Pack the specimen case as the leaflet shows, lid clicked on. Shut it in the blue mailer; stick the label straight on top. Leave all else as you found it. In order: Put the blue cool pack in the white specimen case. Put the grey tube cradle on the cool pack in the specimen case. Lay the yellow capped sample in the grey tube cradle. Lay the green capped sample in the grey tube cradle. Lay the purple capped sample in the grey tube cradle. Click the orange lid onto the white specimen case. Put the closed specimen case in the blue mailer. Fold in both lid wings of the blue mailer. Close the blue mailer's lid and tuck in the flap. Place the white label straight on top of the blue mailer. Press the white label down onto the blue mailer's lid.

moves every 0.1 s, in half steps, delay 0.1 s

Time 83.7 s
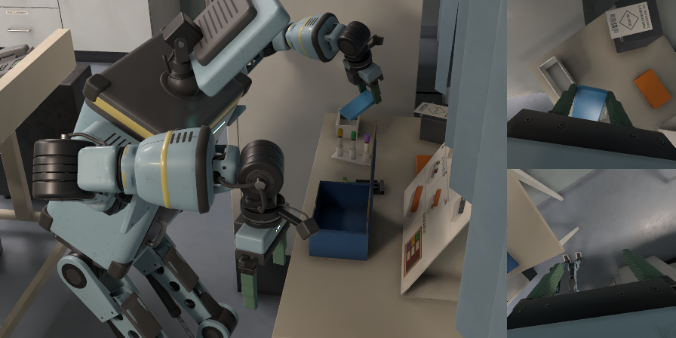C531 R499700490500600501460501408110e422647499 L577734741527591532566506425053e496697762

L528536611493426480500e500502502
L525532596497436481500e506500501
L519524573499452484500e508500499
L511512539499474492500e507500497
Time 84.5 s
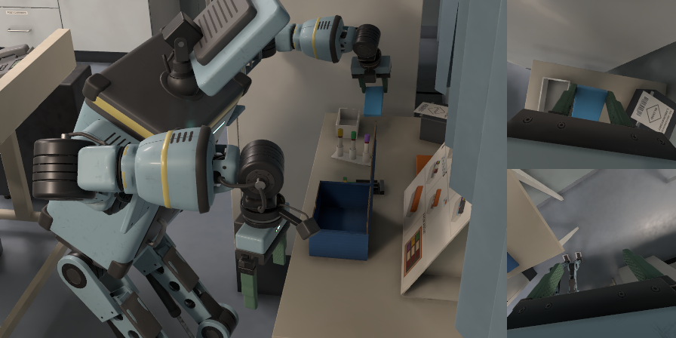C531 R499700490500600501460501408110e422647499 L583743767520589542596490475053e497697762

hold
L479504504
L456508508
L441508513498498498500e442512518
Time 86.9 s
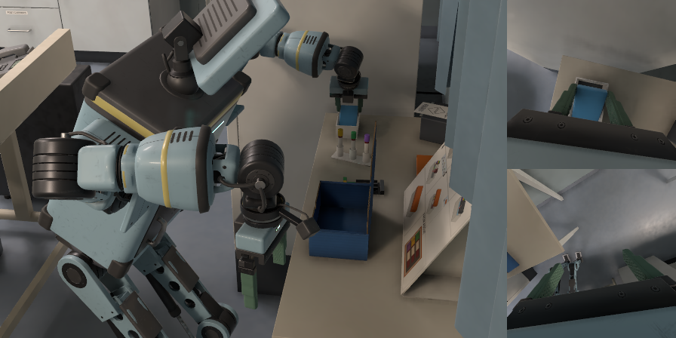C531 R499700490500600501460501408110e422647499 L564759769508589544598500482056e487698765

hold
hold
hold
hold
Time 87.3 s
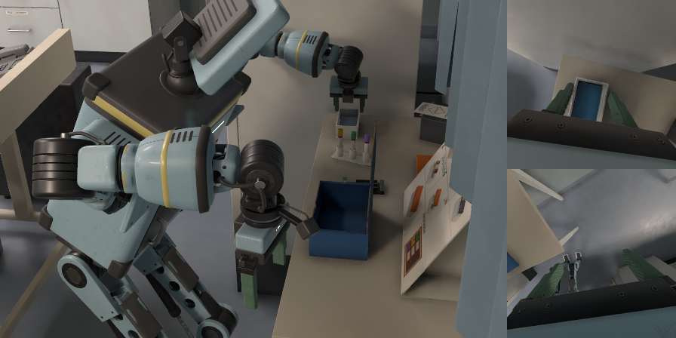C531 R499700490500600501460501408110e422647499 L564759769508589544598500482064e486698765

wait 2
L499474486500506500500
L498450465497512504463
L497450430493520505500e504504501
L496462400490530508500e513506496
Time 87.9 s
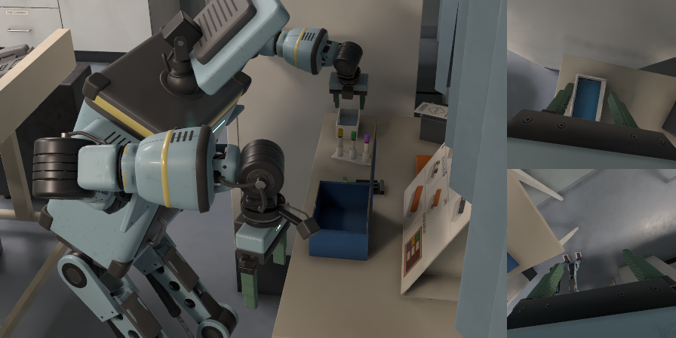C531 R499700490500600501460501408110e422647499 L564752764509590542597501476056e486698765

L495470387490536508500e523502496
L495472385490540508500
L495476385493544507500
L495480385493546507500
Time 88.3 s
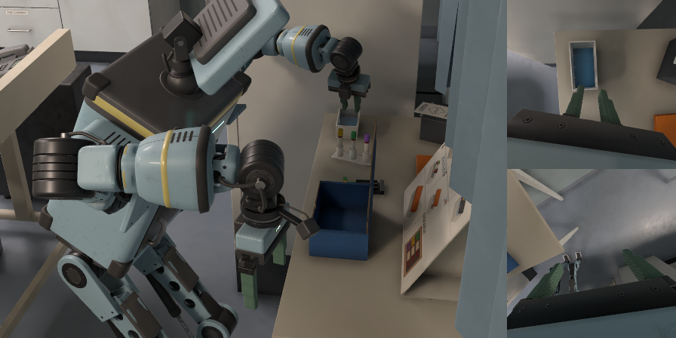C531 R499700490500600501460500408110e422647499 L563745739515593532586504450027e492698764

L495486383493552505500
L498492382491556502500
L498504382494562501500
L499514384494566499500
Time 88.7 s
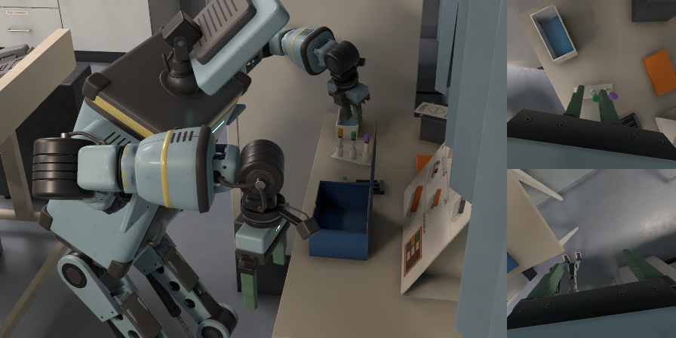C531 R499700490500600501460500408110e422647499 L562743713523595520559503419027e501696760

L501528386496566499500
L502540391496564499500
L501554394498560500500
L501560405498554498500e560504462
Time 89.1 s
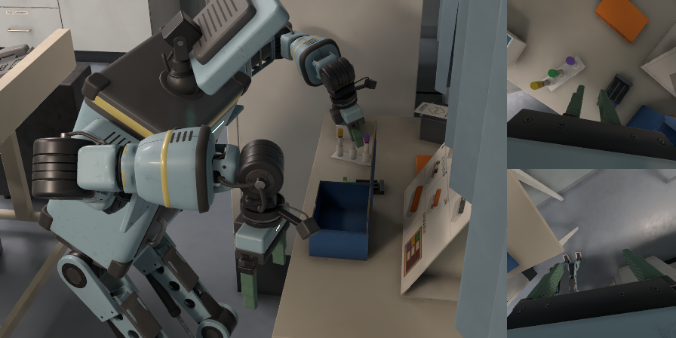C531 R499700490500600501460500408110e422647499 L563750688530595505514501401027e514696754

L501562431498540498500e544502472
L501554462498524498500
L499532484
L499510496
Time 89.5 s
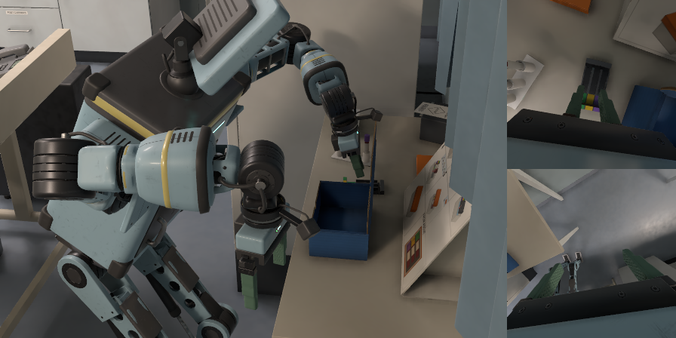C531 R499700490500600501460500408110e422647499 L563762675531595497487501401027e521697749

hold
L502500502500500500500
hold
hold
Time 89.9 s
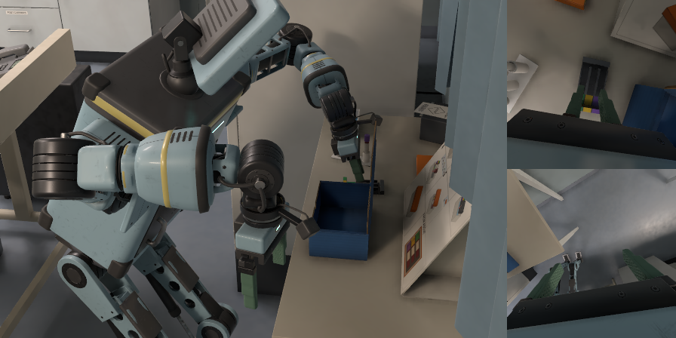C531 R499700490500600501460501408110e422647499 L563763675531595496487500401027e521697749

hold
L502514500500498502500
L504524501500496502500
L504518501
L502506498
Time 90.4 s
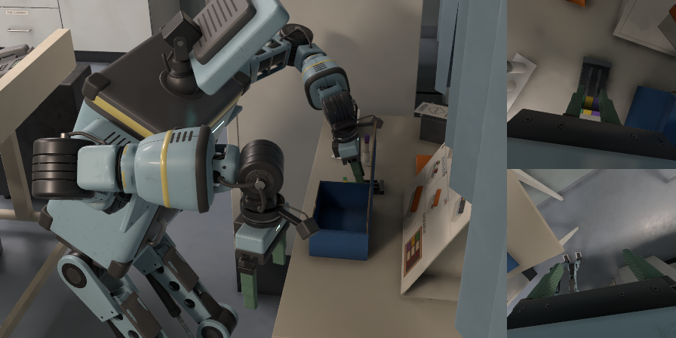C531 R499700490500600501460501408110e422647499 L563766675530595497489500401027e522698748

hold
hold
hold
L498512500
L498524498
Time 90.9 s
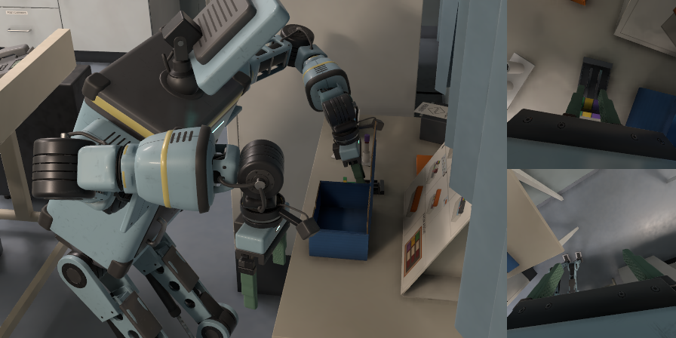C531 R499700490500600501460501408110e422647499 L564766675530595497489500401027e522698748

L500518498498498500500
hold
L500500500500500500500
hold
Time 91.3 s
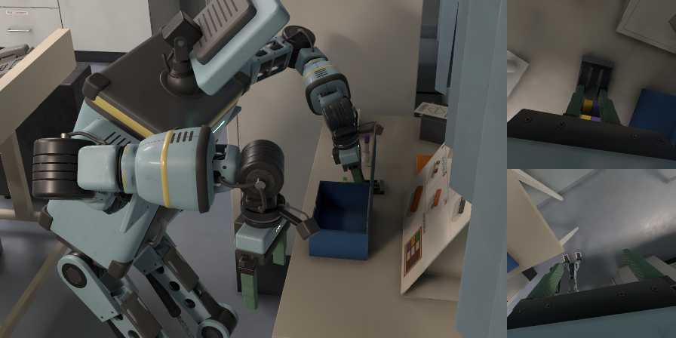C531 R499700490500600501460501408110e422647499 L563769675530595496489500401027e523698748

L500500500500500500493
hold
hold
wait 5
L502464511500496498500
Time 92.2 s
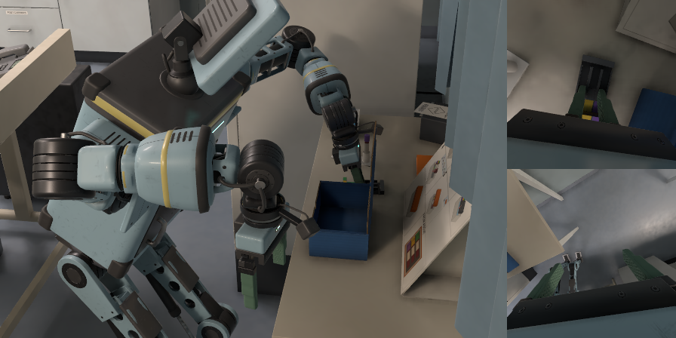C531 R499700490500600501460501408110e422647499 L563769675530595496489499401022e523698748

L506428523501492494500
L512412547502480490500
L519412573505470487500
L522418588503462484500
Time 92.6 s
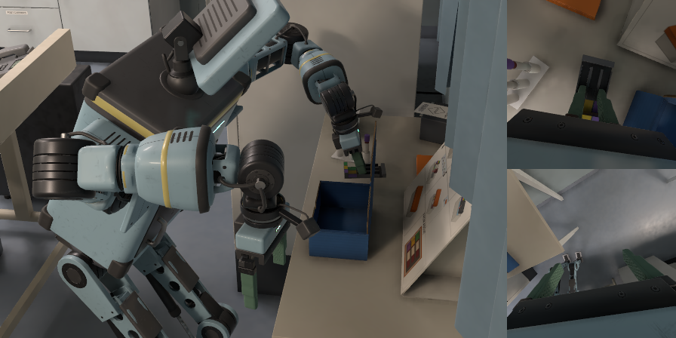C531 R499700490500600501460501408110e422647499 L565754682536593501500501400022e514696754

L527426597501456486500
L529442605498448489500
L530460613496440491500
L529484619493436495500
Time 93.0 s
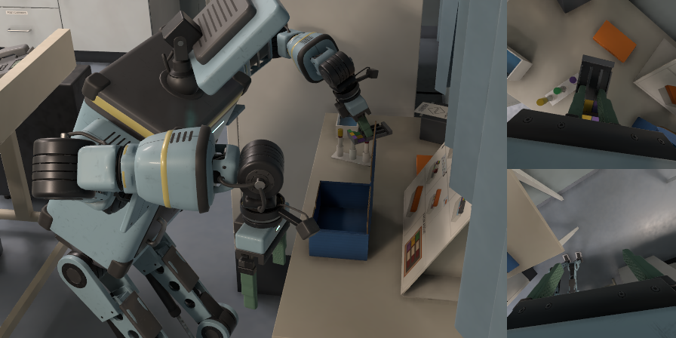C531 R499700490500600501460501408110e422647499 L571740705542590515536499407022e502696760

Re500500500 L524504620492432497500e467512512
L520522620492430499500
L519532617492432499500
L515542617494436497500
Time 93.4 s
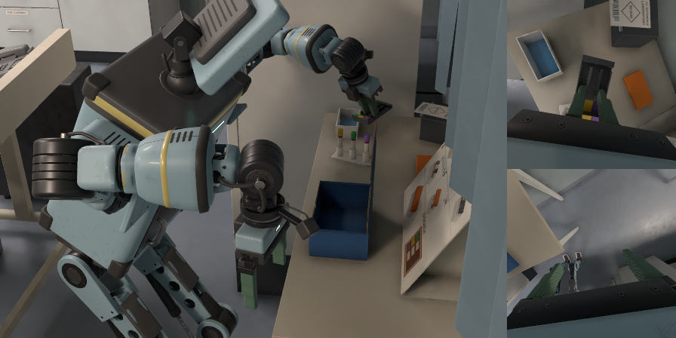C531 R499700490500600501460501408110e422647499 L576741731532590528577492437022e497697762

L514542610497438495500
L511538594497448495500
L509530571498462498500
L505516540500480498500
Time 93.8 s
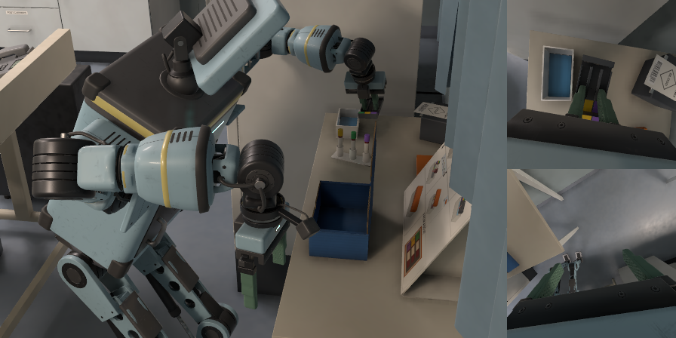C531 R499700490500600501460501408110e422647499 L578750754521591536596488475022e496697762

L502506513
hold
L500498498500500500500
hold
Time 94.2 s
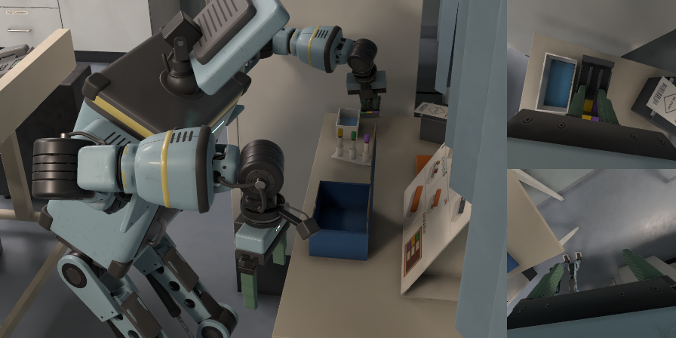C531 R499700490500600501460501408110e422647499 L579751757519591537597488480022e496697762

hold
hold
Re500500500 L467508504500498500500e470512509
L435516508
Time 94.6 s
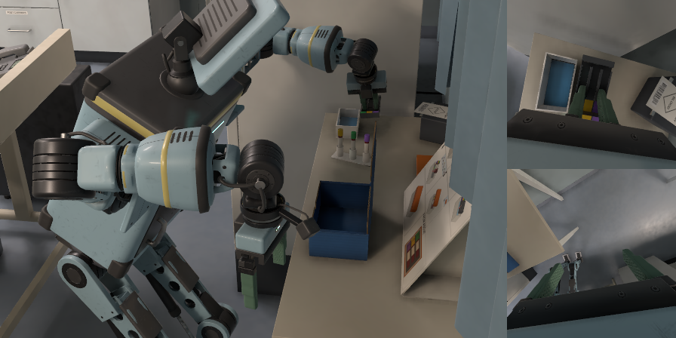C531 R499700490500600501460501408110e422647499 L576752757519591538597488481022e494698763

L423518510500498500500
L431518510
L458520504500498500500
L486522499
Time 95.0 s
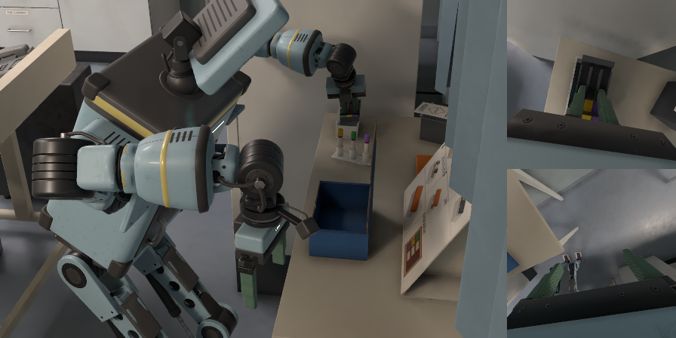C531 R498700490500600501460501408110e422647499 L563756759519591538598487482022e481699766

L495516495502500502500
L493508495501500506500
L495504495500498510500
L500504498502498513500
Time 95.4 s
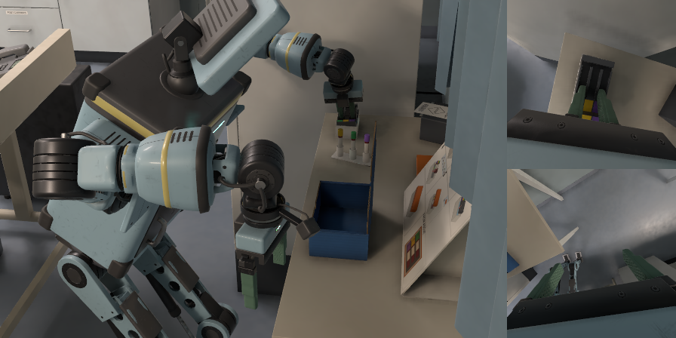C531 R499700490500600501460501408110e422647499 L561758758515591539598492483022e483699765

L504506499502500513500
L504506501502498513500
L502508500496500509500
L502510502489500504500
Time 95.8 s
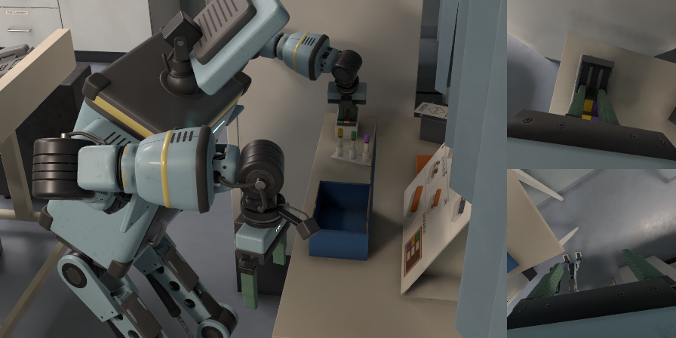C531 R499700490500600501460501408110e422647499 L562760758506592538599500483022e488698765

L500510502487500502500
L502512502487500502500
L502520502e498506502
L502524502e500506502
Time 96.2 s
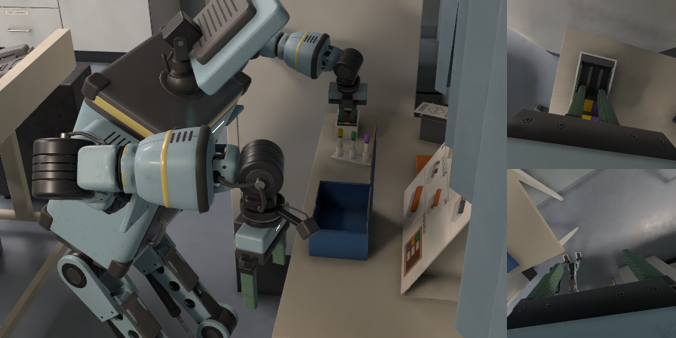C531 R499700490500600501460501408110e422647499 L562763758505595531599500483022e487699765

L500516500e500502502
L500504500500500500506e500500500
hold
L500502500
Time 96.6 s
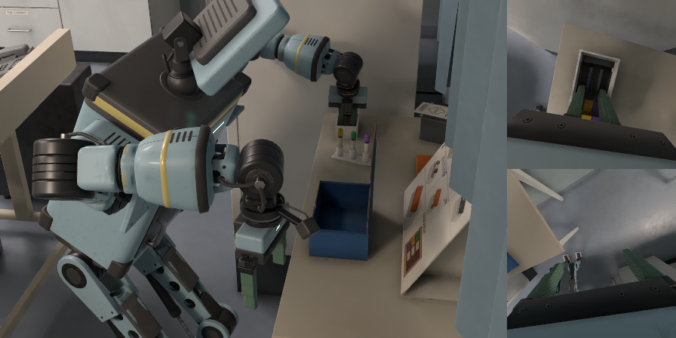C531 R499700490500600501460501408110e422647499 L562765759505595531599500483028e487699765

hold
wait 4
L499462496496506499500
L498426491492516501503
L490424480484540501500e464506508
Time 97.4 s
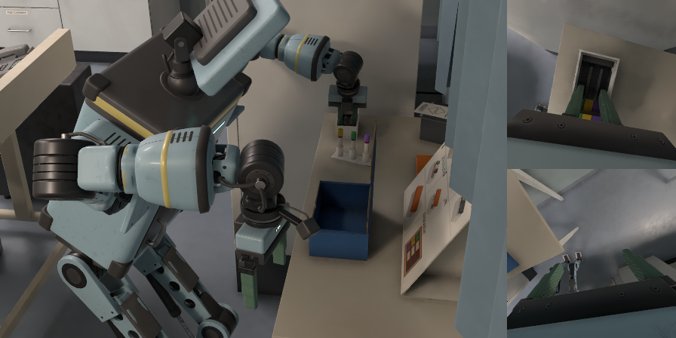C531 R499700490500600501460500408110e422647499 L562760758506596529598499480028e485699765

L484442466476562500500e454514508
L483456462472574497500e452516505
L482468464473576493500e453516503
L482478464474576487500e451522501
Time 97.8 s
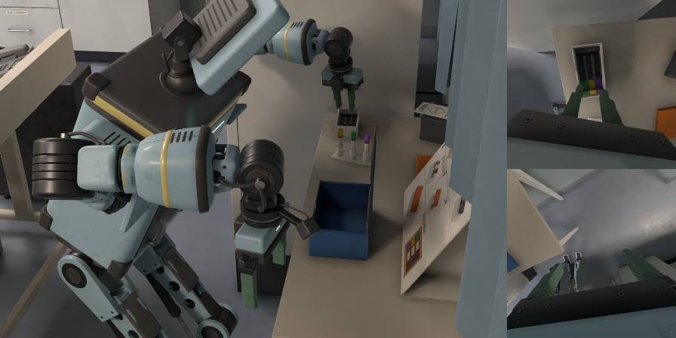C531 R499700490500600501460501408110e422647499 L559748751516599506578491439031e475702766

L484484465477576481500e458526498
L486488467480574476500e460526497
L485492469481574472500e460530495
L485496471482572466500e463540491
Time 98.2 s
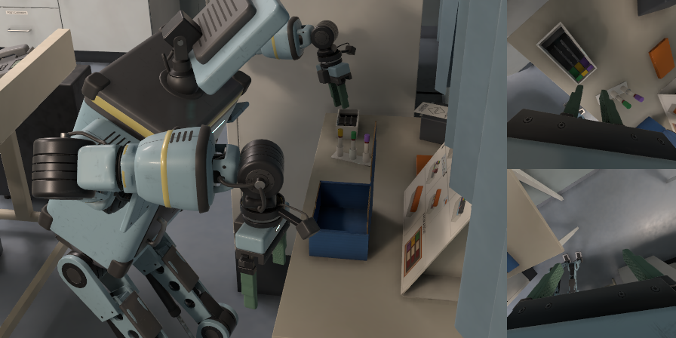C531 R499700490500600501460501408110e422647499 L555744743526594478531471410031e465708765

L487496471483568460500e461544489
L487500473486566455500e464548485
L487500473487562449500e467552482
L489502473490558445500e470562476
